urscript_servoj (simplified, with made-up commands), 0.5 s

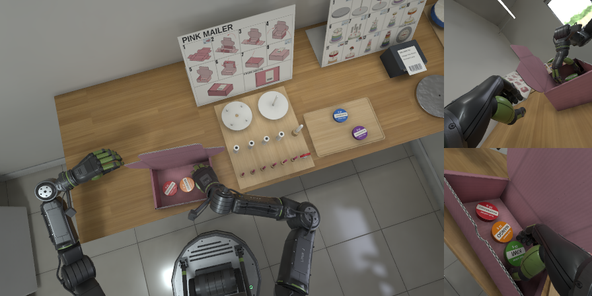R joints 66 34 -62 112 49 -83 45, 493 -66 17, 1 1 -100, 92 40 1, 69, tips 14 5 124, 21 89 125, 4 89 125, -12 89 122, -27 90 109. L joints 58 34 -21 58 116 -79 -68, 606 208 118, 21 -68 -70, -20 67 -72, 15, tips 15 -32 124, 21 -62 125, 4 -62 125, -12 -63 122, -27 -64 109. Torso joints 322. Base. Camera 376 -121 1050, 22 -4 -97, -21 -98 0
right: servoj([1.1447, 0.5856, -1.0762, 1.9627, 0.8519, -1.4564, 0.7808])
right: rq_move(73)
right: set_thumb([0.014, 0.005, 0.124])
right: set_index([0.021, 0.089, 0.125])
right: set_middle([0.004, 0.089, 0.125])
right: set_ring([-0.012, 0.089, 0.122])
right: set_little([-0.027, 0.090, 0.109])
left: servoj([1.0135, 0.5907, -0.3710, 1.0079, 2.0308, -1.3780, -1.1865])
left: rq_move(216)
left: set_thumb([0.015, -0.032, 0.124])
left: set_index([0.021, -0.062, 0.125])
left: set_middle([0.004, -0.062, 0.125])
left: set_ring([-0.012, -0.063, 0.122])
left: set_little([-0.027, -0.064, 0.109])
set_torso([0.322])
set_base([0.000, 0.000, 0.0000])

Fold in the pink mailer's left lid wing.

right: servoj([1.1226, 0.5907, -1.0884, 1.9709, 0.8315, -1.4414, 0.7918])
right: rq_move(78)
right: set_thumb([0.021, 0.006, 0.125])
right: set_middle([0.004, 0.087, 0.126])
left: servoj([0.9461, 0.5705, -0.3812, 1.1943, 2.0216, -1.3556, -1.0990])
left: rq_move(215)
left: set_thumb([0.015, -0.032, 0.125])
left: set_ring([-0.012, -0.062, 0.122])
left: set_little([-0.027, -0.065, 0.109])
set_base([0.000, 0.000, 0.0002])
